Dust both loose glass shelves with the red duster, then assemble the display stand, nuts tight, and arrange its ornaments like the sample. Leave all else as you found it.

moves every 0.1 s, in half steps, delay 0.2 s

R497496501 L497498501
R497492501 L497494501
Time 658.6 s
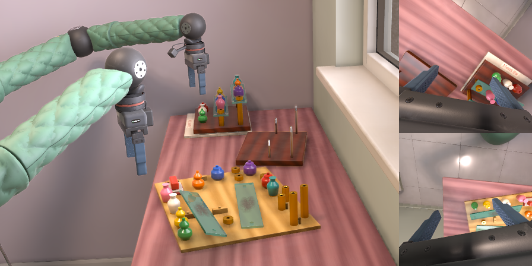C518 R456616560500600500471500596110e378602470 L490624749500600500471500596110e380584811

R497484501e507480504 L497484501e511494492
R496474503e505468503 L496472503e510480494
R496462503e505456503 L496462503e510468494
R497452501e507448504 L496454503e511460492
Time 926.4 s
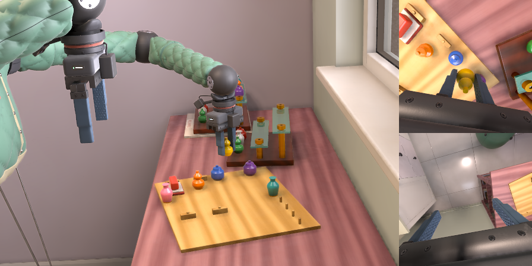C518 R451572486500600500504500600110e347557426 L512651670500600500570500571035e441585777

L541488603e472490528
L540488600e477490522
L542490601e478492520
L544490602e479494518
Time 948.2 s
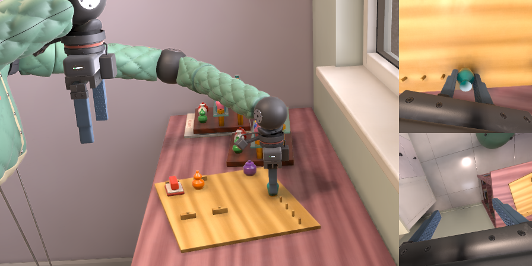C518 R451572486500600500504500600110e347557426 L538667627500600500509500600032e468597732

L499448502e508476493
L497440501e508476493
L497454501
L497478501
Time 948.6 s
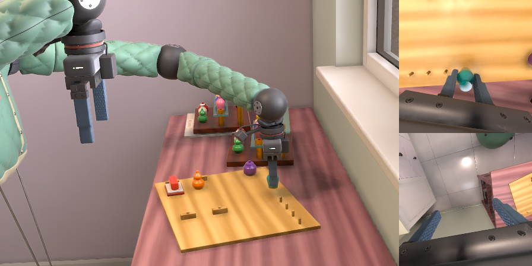C518 R451572486500600500504500600110e347557426 L539658627500600500509500600032e469592733

L499492502
hold
hold
hold
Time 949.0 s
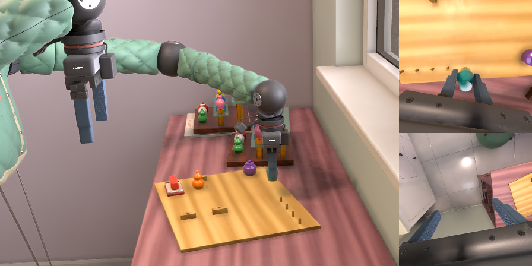C518 R451572486500600500504500600110e347557426 L539656627500600500509500600032e469591733

L499470506
L501446516
L506436544
L510448575e487474538
L515458596e478480551
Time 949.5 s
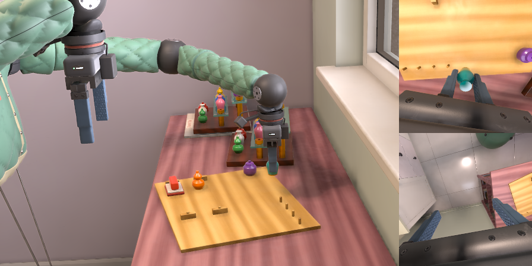C518 R451572486500600500504500600110e347557426 L539649630500600500509500600032e468587737

L517468606e474486554
L517476606e474490550
L518476604e477486544
L519476602
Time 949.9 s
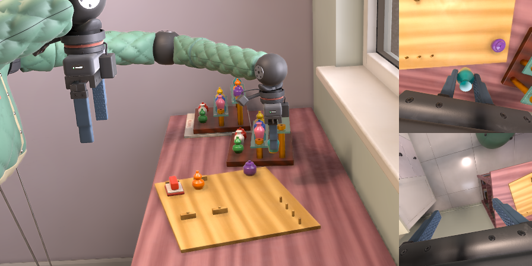C518 R451571486500600500504500600110e347557426 L543641650500600500509500600032e462582751

L519474607
L518472609
L517474606e474488536
L518476604e476484533
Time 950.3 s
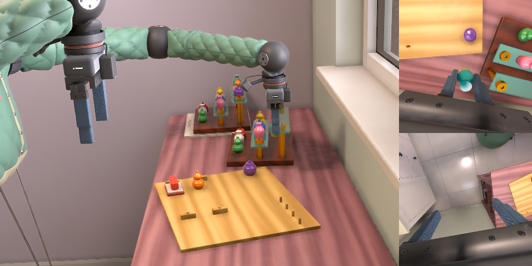C518 R451572486500600500504500600110e347558426 L547636672500600500509500600032e455580762

L518474604
L518476604
L519474607
L517476606e479490523
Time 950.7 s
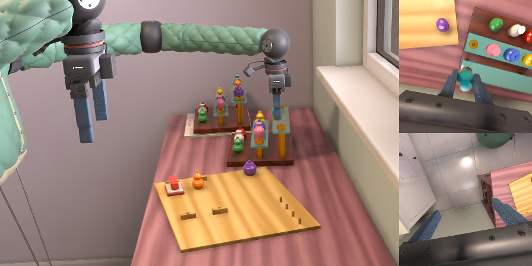C518 R451572486500600500504500600110e347558426 L552631697500600500509500600032e448577771

L517476606e484486518
L517474606e488486514
L516480603
L514510589
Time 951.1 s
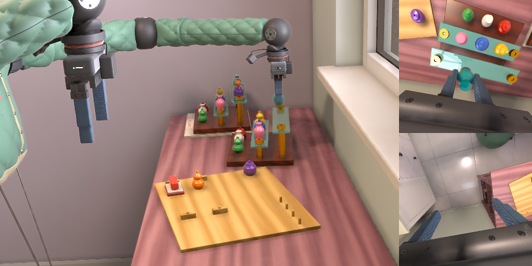C518 R451572486500600500504500600110e347558426 L556626717500600500509500600032e442573777

L510542571
L506564539
L502568514
L497556501
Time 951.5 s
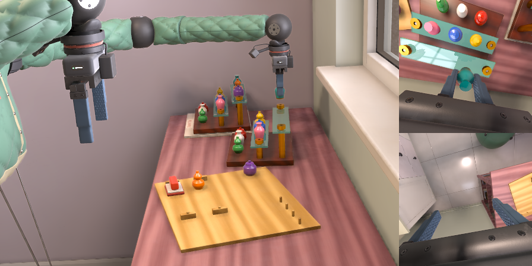C518 R451572486500600500504500600110e347558426 L559631734499600500509500600032e440576779

L496532500e507512490
L497512501
hold
hold
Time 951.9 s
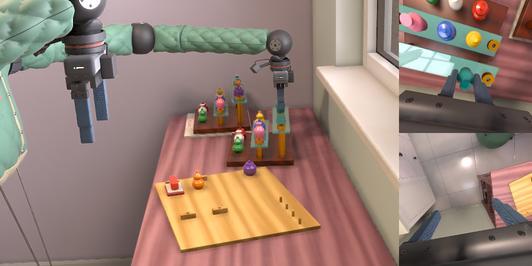C518 R451572486500600500504500600110e347558426 L559642735500600500509500600032e440579779

hold
L497498501500500500512
hold
hold
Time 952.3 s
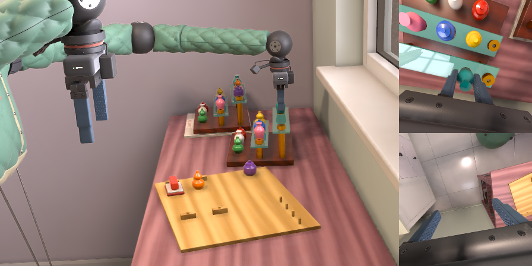C518 R451572486500600500504500600110e347558426 L559642735500600500509500600034e440579779

hold
L497484501
L497460501
L499432502
